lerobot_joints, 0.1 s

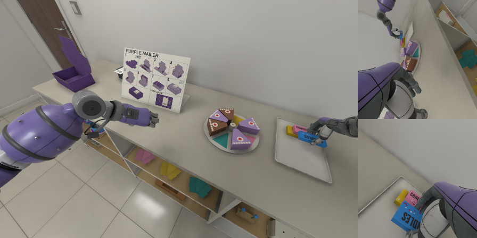R joints 34 57 6 81 45 -63 16, 492 -568 73, 0 0 -100, 90 -43 0, 40, tips 16 18 124, 21 73 125, 4 73 125, -13 72 121. L joints 64 50 -43 110 75 -57 -65, 522 135 125, 54 -3 -84, 7 100 2, 34, tips 15 -22 124, 21 -71 125, 4 -71 125, -12 -71 121. Torso joints 438. Base. Head 0 46. Camera 164 0 523, 70 0 -72, 0 -100 0
{"right_j1.pos": 33.6, "right_j2.pos": 57.2, "right_j3.pos": 6.5, "right_j4.pos": 80.8, "right_j5.pos": 45.5, "right_j6.pos": -63.1, "right_j7.pos": 15.9, "right_grip.pos": 42, "right_thumb_x.pos": 15.6, "right_thumb_y.pos": 17.5, "right_thumb_z.pos": 124.3, "right_index_x.pos": 21.0, "right_index_y.pos": 73.0, "right_index_z.pos": 125.3, "right_middle_x.pos": 4.0, "right_middle_y.pos": 72.9, "right_middle_z.pos": 125.1, "right_ring_x.pos": -12.7, "right_ring_y.pos": 72.3, "right_ring_z.pos": 121.2, "left_j1.pos": 64.1, "left_j2.pos": 50.4, "left_j3.pos": -43.0, "left_j4.pos": 110.0, "left_j5.pos": 75.4, "left_j6.pos": -57.2, "left_j7.pos": -64.6, "left_grip.pos": 35, "left_thumb_x.pos": 14.9, "left_thumb_y.pos": -22.3, "left_thumb_z.pos": 124.1, "left_index_x.pos": 20.9, "left_index_y.pos": -71.0, "left_index_z.pos": 125.4, "left_middle_x.pos": 3.9, "left_middle_y.pos": -71.3, "left_middle_z.pos": 125.0, "left_ring_x.pos": -12.1, "left_ring_y.pos": -71.4, "left_ring_z.pos": 121.3, "t1.pos": 438.0, "forward.pos": 0.0, "left.pos": 0.0, "turn_left.pos": 0.0, "pan.pos": 0.0, "tilt.pos": 45.8}

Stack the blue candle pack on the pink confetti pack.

{"right_j1.pos": 49.2, "right_j2.pos": 53.9, "right_j3.pos": -2.3, "right_j4.pos": 67.3, "right_j5.pos": 42.3, "right_j6.pos": -61.7, "right_j7.pos": 12.0, "right_grip.pos": 26, "right_thumb_x.pos": 16.2, "right_thumb_y.pos": 29.5, "right_thumb_z.pos": 122.8, "right_index_x.pos": 20.9, "right_index_y.pos": 66.2, "right_index_z.pos": 124.2, "right_middle_x.pos": 4.1, "right_middle_y.pos": 69.3, "right_middle_z.pos": 124.1, "right_ring_x.pos": -12.5, "right_ring_y.pos": 70.6, "right_ring_z.pos": 121.2, "left_j1.pos": 64.1, "left_j2.pos": 50.4, "left_j3.pos": -42.9, "left_j4.pos": 110.0, "left_j5.pos": 75.5, "left_j6.pos": -57.1, "left_j7.pos": -64.7, "left_grip.pos": 36, "left_thumb_x.pos": 14.6, "left_thumb_y.pos": -21.9, "left_thumb_z.pos": 124.1, "left_index_x.pos": 20.9, "left_index_y.pos": -71.1, "left_index_z.pos": 125.3, "left_middle_x.pos": 3.9, "left_middle_y.pos": -71.1, "left_middle_z.pos": 125.0, "left_ring_x.pos": -12.1, "left_ring_y.pos": -71.5, "left_ring_z.pos": 121.3, "t1.pos": 438.0, "forward.pos": 0.0, "left.pos": 0.0, "turn_left.pos": 0.0, "pan.pos": -0.1, "tilt.pos": 45.8}
